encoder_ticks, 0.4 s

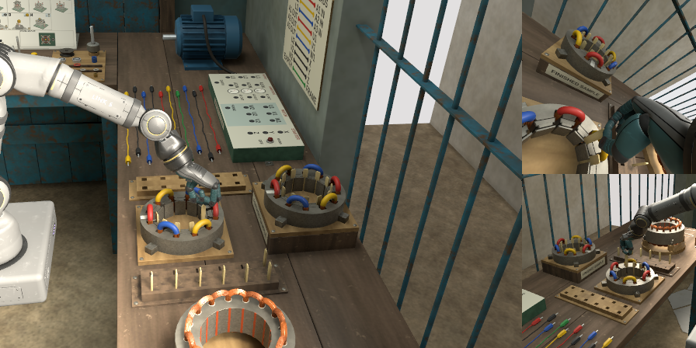R joints -34 10 -38 110 -20 30 41, 521 -43 905, 1 0 -100, 88 -47 1, 0, tips 14 35 90, 16 43 91, 6 36 59. Torso joints 429. Base. Camera 373 -1055 1637, 22 82 -53, 97 -21 7
1658,2159,1617,3295,1826,2390,2517,0,14,35,90,16,43,91,6,36,59,429,0,0,2048

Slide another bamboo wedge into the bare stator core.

1661,2179,1617,3312,1828,2361,2527,0,18,56,75,20,24,76,6,36,54,428,0,0,2048
